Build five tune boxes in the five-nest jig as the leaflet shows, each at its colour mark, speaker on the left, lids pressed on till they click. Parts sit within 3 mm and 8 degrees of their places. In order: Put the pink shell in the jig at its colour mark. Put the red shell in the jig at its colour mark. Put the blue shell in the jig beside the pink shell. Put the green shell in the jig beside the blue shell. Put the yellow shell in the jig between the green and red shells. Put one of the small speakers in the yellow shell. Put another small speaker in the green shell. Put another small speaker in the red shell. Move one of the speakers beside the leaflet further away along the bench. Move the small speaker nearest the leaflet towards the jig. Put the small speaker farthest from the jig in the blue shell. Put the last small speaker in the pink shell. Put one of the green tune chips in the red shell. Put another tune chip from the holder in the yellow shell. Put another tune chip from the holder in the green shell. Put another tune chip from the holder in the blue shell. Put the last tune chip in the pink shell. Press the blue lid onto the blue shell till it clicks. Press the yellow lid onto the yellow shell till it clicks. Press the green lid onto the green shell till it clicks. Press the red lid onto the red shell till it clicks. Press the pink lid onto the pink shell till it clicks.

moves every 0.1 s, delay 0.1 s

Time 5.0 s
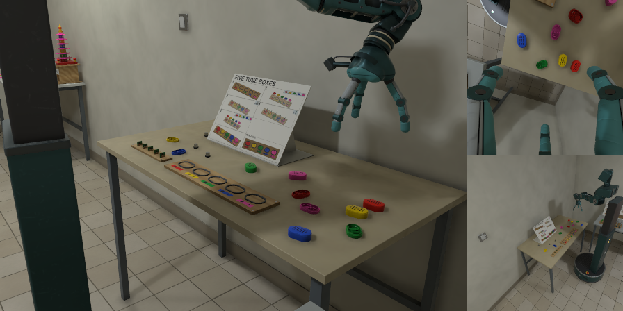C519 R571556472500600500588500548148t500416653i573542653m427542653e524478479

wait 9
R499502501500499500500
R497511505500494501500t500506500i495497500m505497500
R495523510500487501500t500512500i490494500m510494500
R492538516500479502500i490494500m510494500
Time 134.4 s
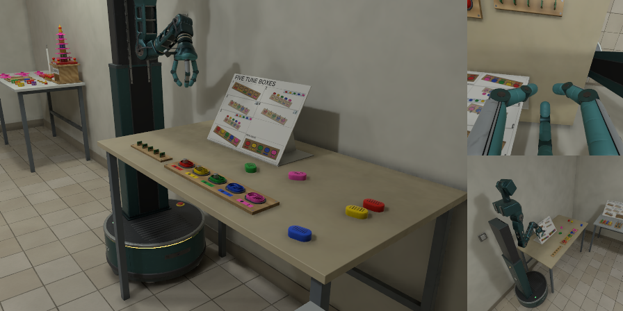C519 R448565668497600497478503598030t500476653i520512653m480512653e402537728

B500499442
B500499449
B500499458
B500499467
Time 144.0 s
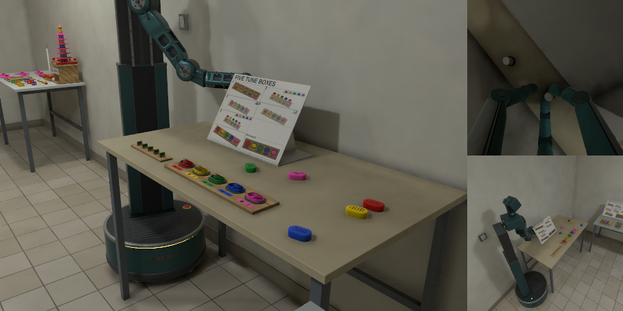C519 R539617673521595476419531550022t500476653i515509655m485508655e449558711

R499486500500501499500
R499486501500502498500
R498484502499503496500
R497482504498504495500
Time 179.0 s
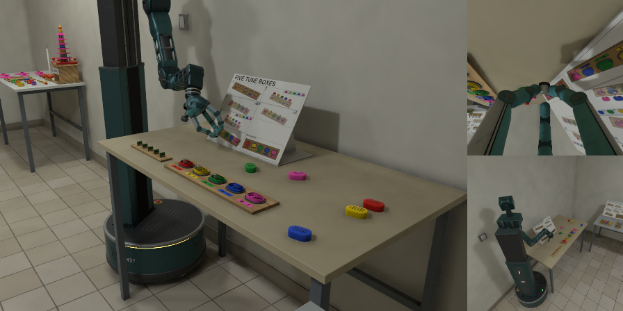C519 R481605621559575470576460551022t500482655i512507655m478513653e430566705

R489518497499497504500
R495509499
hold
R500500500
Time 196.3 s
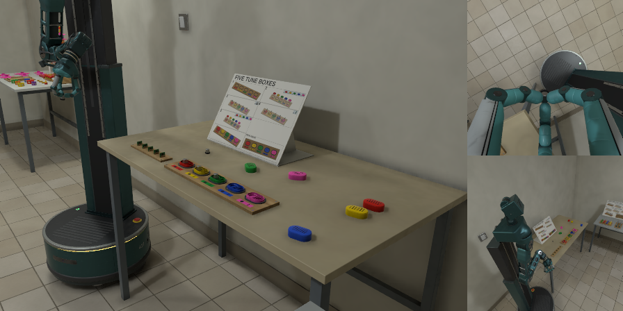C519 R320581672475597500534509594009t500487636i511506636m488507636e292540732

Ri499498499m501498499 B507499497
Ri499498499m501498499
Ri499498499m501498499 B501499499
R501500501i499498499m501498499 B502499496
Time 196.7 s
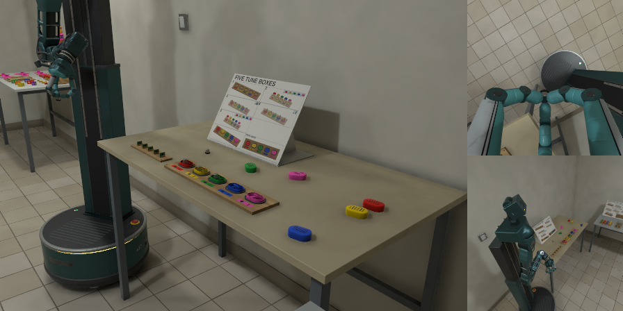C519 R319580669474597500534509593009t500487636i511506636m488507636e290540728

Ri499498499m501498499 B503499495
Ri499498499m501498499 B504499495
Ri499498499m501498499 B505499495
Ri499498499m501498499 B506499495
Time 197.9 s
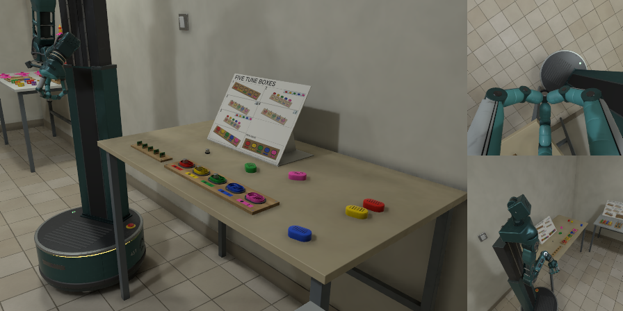C519 R312581662474597501540509591009t500487636i511506636m488507636e287540722

Ri499498499m501498499 B511499492
Ri499498499m501498499 B511499491
Ri499498499m501498499 B511499492
Ri499498499m501498499 B511499492
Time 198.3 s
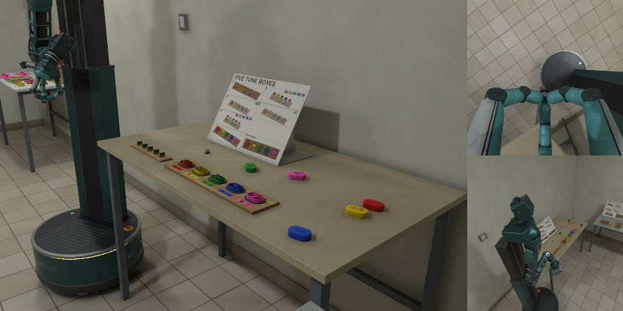C519 R308581658475597502542509590009t500487636i511506636m488507636e285540719

Ri499498499m501498499 B511499492
Ri499498499m501498499 B511499492
Ri499498499m501498499 B510499493
Ri499498499m501498499 B510499494
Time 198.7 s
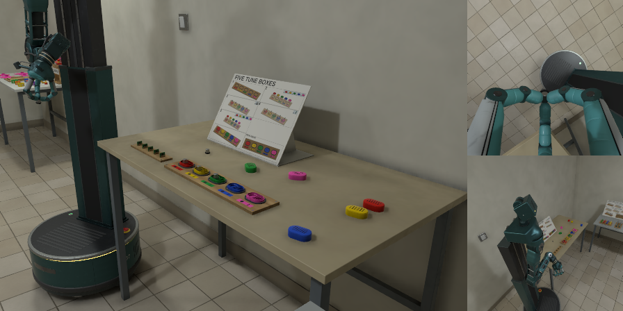C519 R305581654475597503545509589009t500487636i511506636m488507636e283540715

Ri499498499m501498499 B509499493
Ri499498499m501498499 B509499494
Ri499498499m501498499 B508499494
Ri499498499m501498499 B508499494
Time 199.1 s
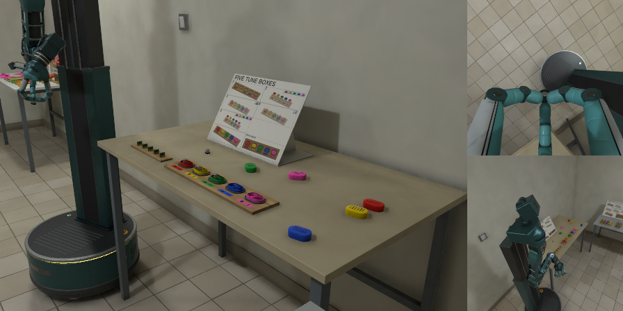C519 R301581650475597503547509588009t500487636i511506636m488507636e281540712

Ri499498499m501498499 B507499495
Ri499498499m501498499 B507499496
Ri499498499m501498499 B506499496
Ri499498499m501498499 B505499496
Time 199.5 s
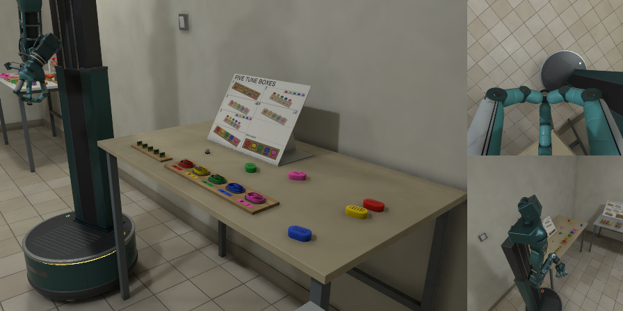C519 R299581648475597504548509587009t500487636i511506636m488507636e280540710

Ri499498499m501498499 B503499496
Ri499498499m501498499 B502499496
Ri499498499m501498499 B502499497
Ri499498499m501498499
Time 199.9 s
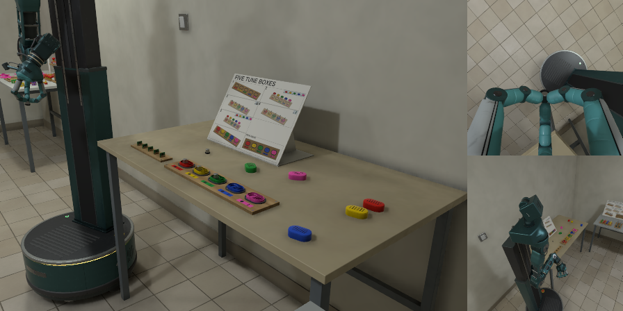C519 R298581646475597504549509587009t500487636i511506636m488507636e279540709

Ri499498499m501498499
Ri499498499m501498499
Ri499498499m501498499
Ri499498499m501498499
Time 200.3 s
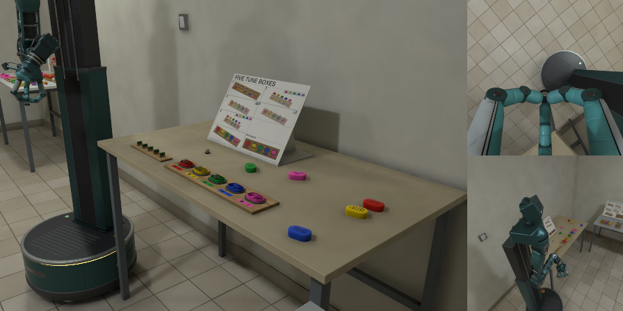C519 R297581646475597504549509587009t500487636i511506636m488507636e279540708

Ri499498499m501498499
Ri499498499m501498499
Ri499498499m501498499
Ri499498499m501498499
Ri499498499m501498499
Ri499498499m501498499
Ri499498499m501498499 B500500500
Ri499498499m501498499
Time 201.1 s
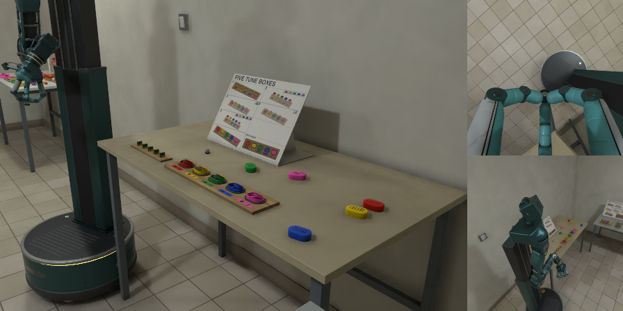C519 R297581646475597504549509587009t500487636i511506636m488507636e279540709

Ri499498499m501498499
Ri499498499m501498499
Ri499498499m501498499
Ri499498499m501498499
Ri499498499m501498499
Ri499498499m501498499
Ri499498499m501498499
Ri499498499m501498499
Ri499498499m501498499
Ri499498499m501498499
Ri499498499m501498499
Ri499498499m501498499
Ri499498499m501498499
Ri499498499m501498499 B500500499
Ri499498499m501498499 B500500495
Ri499498499m501498499 B500500491
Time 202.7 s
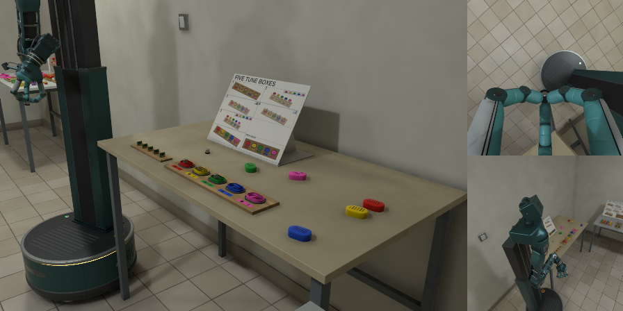C519 R297581646475597504549509587009t500487636i511506636m488507636e279540709

Ri499498499m501498499 B500500491
Ri499498499m501498499
Ri499498499m501498499
Ri499498499m501498499
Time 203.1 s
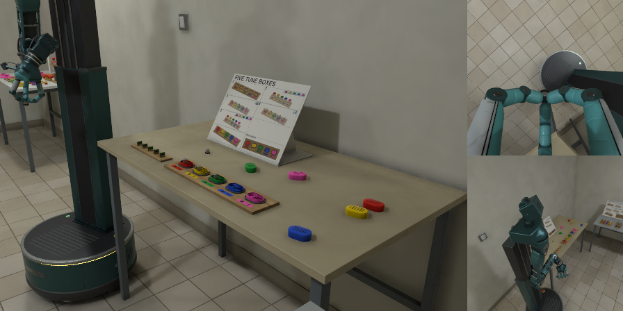C519 R296581647475597505551509586009t500487636i511506636m488507636e279540709

Ri499498499m501498499
Ri499498499m501498499
Ri499498499m501498499
Ri499498499m501498499
Ri499498499m501498499
Ri499498499m501498499
Ri499498499m501498499
Ri499498499m501498499
Ri499498499m501498499
Ri499498499m501498499
Ri499498499m501498499
Ri499498499m501498499
Ri499498499m501498499
Ri499498499m501498499
Ri499498499m501498499
Ri499498499m501498499
Ri499498499m501498499
Ri499498499m501498499
Ri499498499m501498499
Ri499498499m501498499
Ri499498499m501498499
Ri499498499m501498499
Ri499498499m501498499 B498500500
Ri499498499m501498499 B490500498
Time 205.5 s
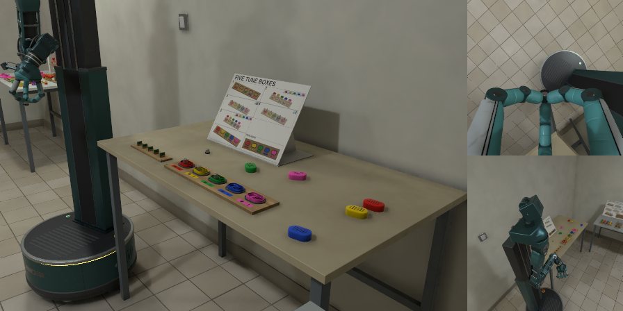C519 R296581647475597505551509586009t500487636i511506636m488507636e279540709

Ri499498499m501498499 B478500494
Ri499498499m501498499 B464500489
Ri499498499m501498499 B453501485
Ri499498499m501498499 B444501484
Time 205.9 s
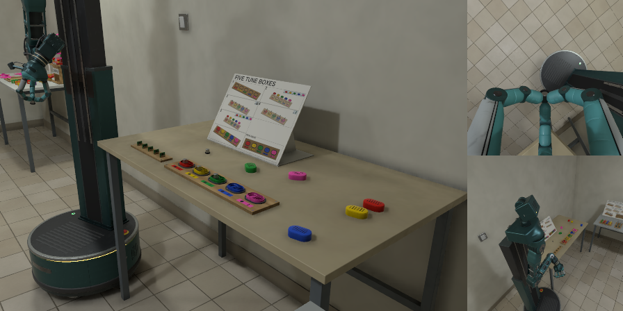C519 R301581655475597505552509585009t500487636i511506636m488507636e283540717

Ri499498499m501498499 B439501484
Ri499498499m501498499 B436501484
Ri499498499m501498499 B437502484
Ri499498499m501498499 B441502485
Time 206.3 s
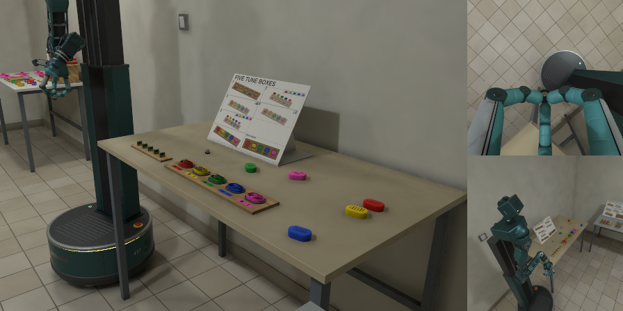C519 R313581678475597506555509583009t500487636i511506636m488507636e298540739

Ri499498499m501498499 B448501488
Ri499498499m501498499 B457501492
Ri499498499m501498499 B469501494
Ri499498499m501498499 B483501497
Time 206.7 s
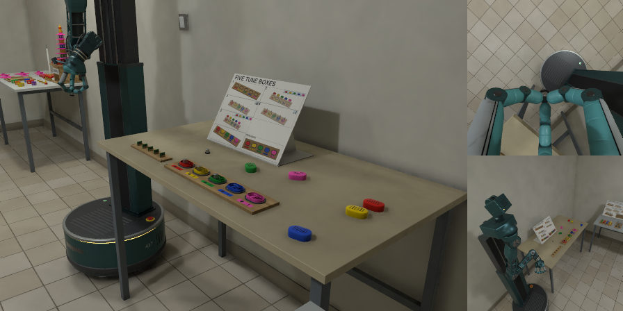C519 R324580696475597506558510581009t500487636i511506636m488507636e311540758

Ri499498499m501498499 B498501497
Ri499498499m501498499 B513501486
Ri499498499m501498499 B527500468
Ri499498499m501498499 B539499449
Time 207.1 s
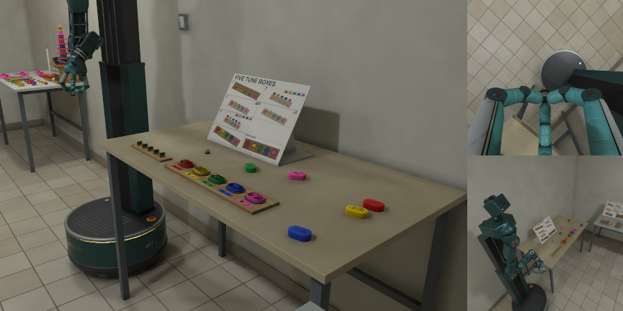C519 R322580696475597507561510579009t500487636i511506636m488507636e312540761

Ri499498499m501498499 B548498438
Ri499498499m501498499 B552498434
Ri499498499m501498499 B549498437
R499500501i499498499m501498499 B542498445
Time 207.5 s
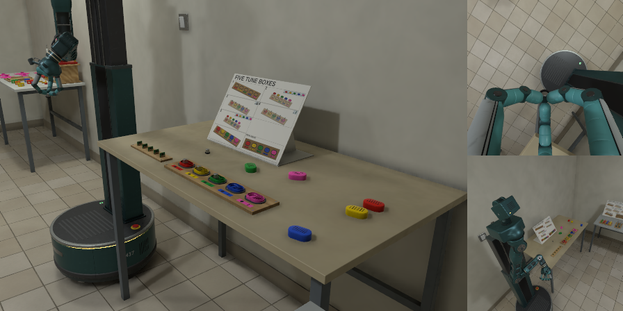C519 R298581685477597512574509567009t500487636i511506636m488507636e301540751

Ri499498499m501498499 B532499458
Ri499498499m501498499 B517500478
Ri499498499m501498499 B505500495
Ri499498499m501498499 B502500506
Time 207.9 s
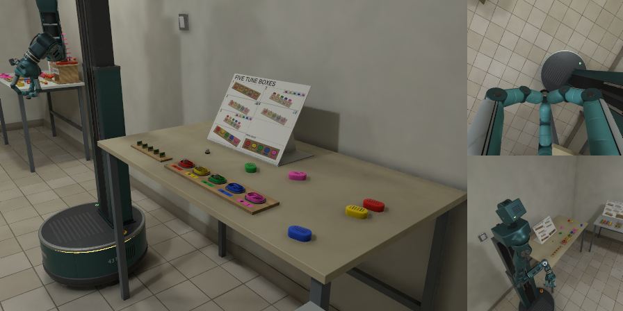C519 R282581681479597514580509559009t500487636i511506636m488507636e292540746

R503499501i499498499m501498499 B506500512
Ri499498499m501498499 B510500516
Ri499498499m501498499 B514500519
Ri499498499m501498499 B517500523
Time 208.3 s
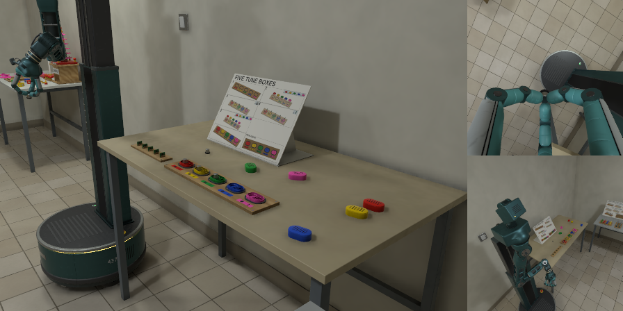C519 R283580679478597513578510562009t500487636i511506636m488507636e290540744

R500500499i499498499m501498499 B520501528
Ri499498499m501498499 B523501533
Ri499498499m501498499 B526501536
Ri499498499m501498499 B529501539
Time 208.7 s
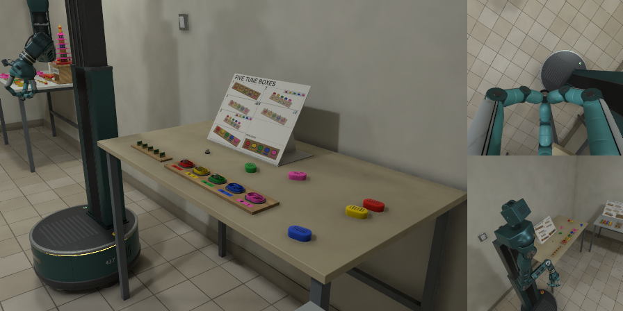C519 R281580670477597511572509569009t500487636i511506636m488507636e282540736

Ri499498499m501498499 B532501544
Ri499498499m501498499 B536502549
Ri499498499m501498499 B538502553
Ri499498499m501498499 B541502556
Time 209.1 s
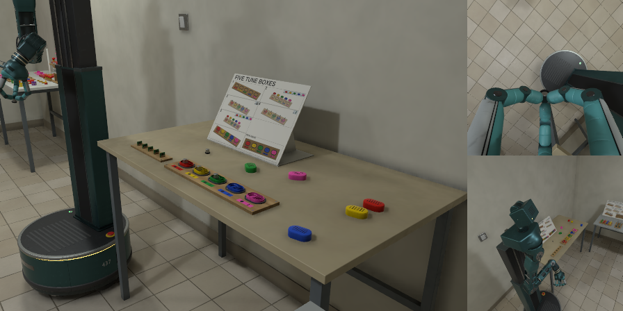C519 R279580657476597508562509578009t500487636i511506636m488507636e271540723

Ri499498499m501498499 B543502559
Ri499498499m501498499 B546503564
Ri499498499m501498499 B548503567
Ri499498499m501498499 B550503569
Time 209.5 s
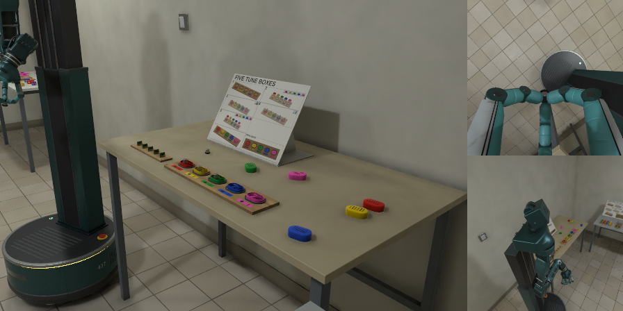C519 R279580639475597503547509588009t500487636i511506636m488507636e259540703

Ri499498499m501498499 B551504572
Ri499498499m501498499 B553504575
Ri499498499m501498499 B555504576
Ri499498499m501498499 B557504578
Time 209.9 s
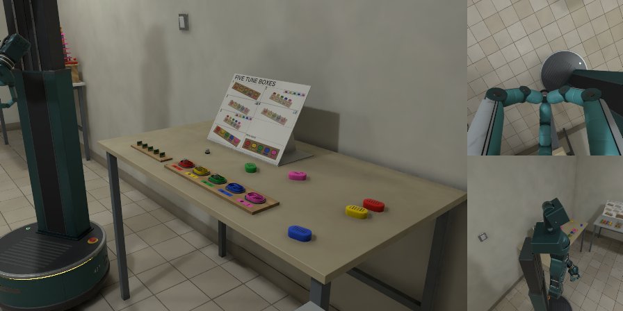C519 R283580618475597498526509596009t500487636i511506636m488507636e250540677

Ri499498499m501498499 B559505582
Ri499498499m501498499 B560505584
Ri499498499m501498499 B561505584
Ri499498499m501498499 B561505584
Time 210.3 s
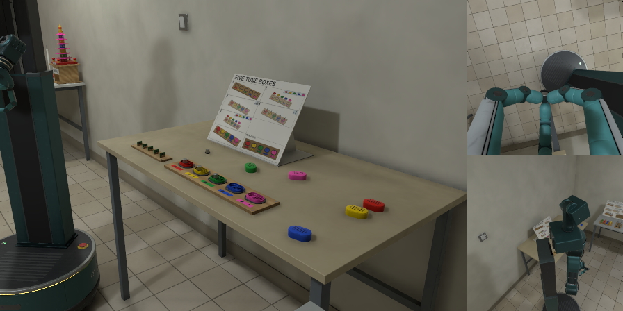C519 R293580596476597492502509600009t500487636i511506636m488507636e247540646

Ri499498499m501498499 B562506586
Ri499498499m501498499 B562506587
Ri499498499m501498499 B563506585
Ri499498499m501498499 B563506586
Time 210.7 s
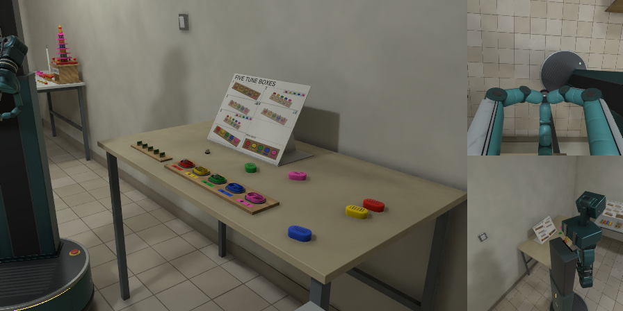C519 R309580576479597486476509597009t500487636i511506636m488507636e251540613

Ri499498499m501498499 B563506586
Ri499498499m501498499 B563506586
Ri499498499m501498499 B562506584
Ri499498499m501498499 B561506584
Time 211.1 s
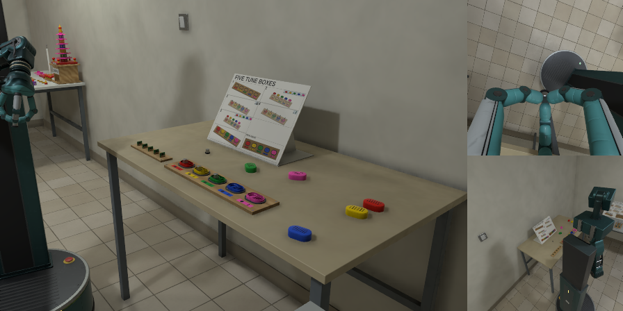C519 R330581561484597481451509587009t500487636i511506636m488507636e265540581

R501500501i499498499m501498499 B560505582
Ri499498499m501498499 B560505580
Ri499498499m501498499 B559505579
Ri499498499m501498499 B557505577
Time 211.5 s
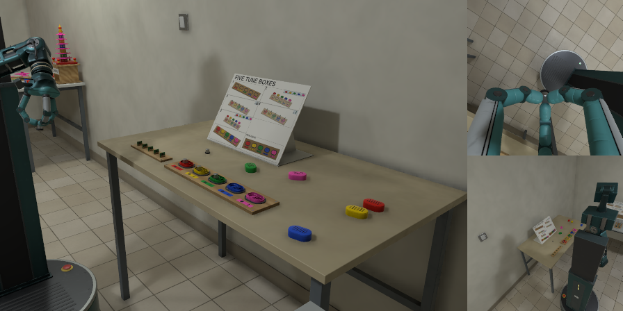C519 R353580553489597477431509572009t500487636i511506636m488507636e286540555

Ri499498499m501498499 B556505574
Ri499498499m501498499 B554504571
Ri499498499m501498499 B552504568
Ri499498499m501498499 B550504567
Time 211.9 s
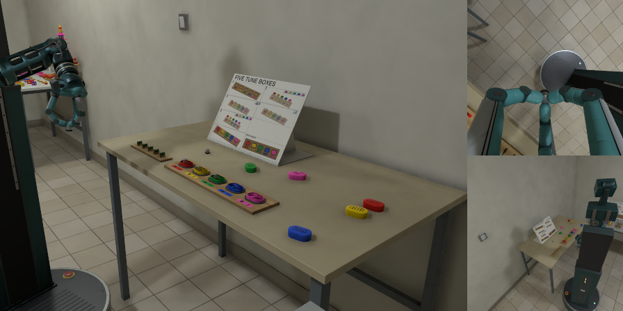C519 R376581550495597475416509553009t500487636i511506636m488507636e310540537

Ri499498499m501498499 B549503564
Ri499498499m501498499 B546503559
Ri499498499m501498499 B544503557
Ri499498499m501498499 B542502554
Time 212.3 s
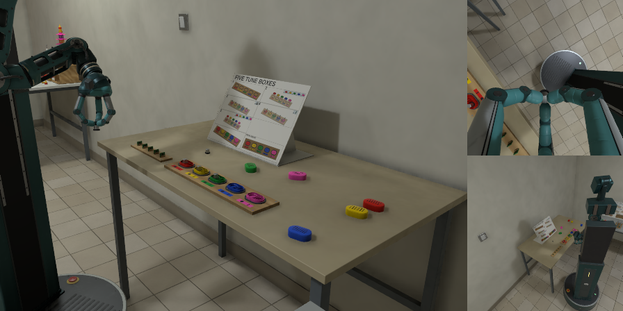C519 R396581553500597474407509535009t500487636i511506636m488507636e335540526

Ri499498499m501498499 B539502549
Ri499498499m501498499 B536502546
Ri499498499m501498499 B533501543
Ri499498499m501498499 B530501538
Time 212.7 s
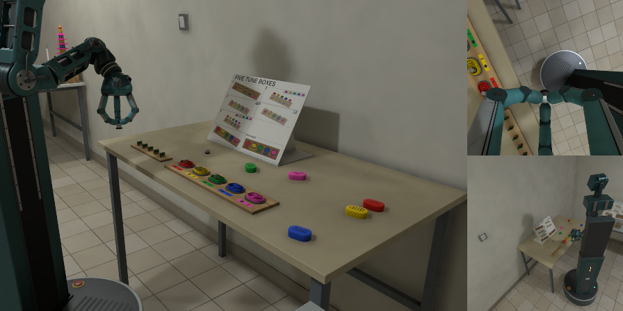C519 R411581557504597475402509520009t500487636i511506636m488507636e356540521

Ri499498499m501498499 B528501535
Ri499498499m501498499 B525501531
R500500500i499498499m501498499 B521500526
Ri499498499m501498499 B518500522
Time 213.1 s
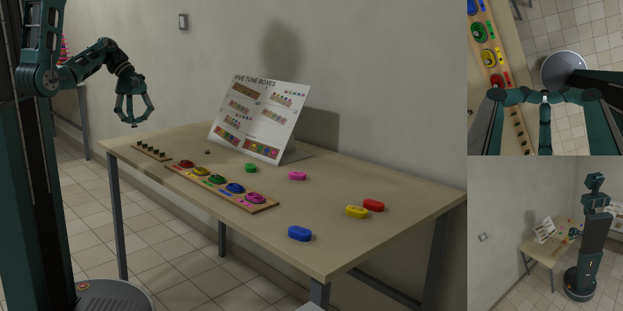C519 R421581562507597475401509509009t500487636i511506636m488507636e371540519

Ri499498499m501498499 B515500520
Ri499498499m501498499 B512500517
Ri499498499m501498499 B509500512
Ri499498499m501498499 B506500509
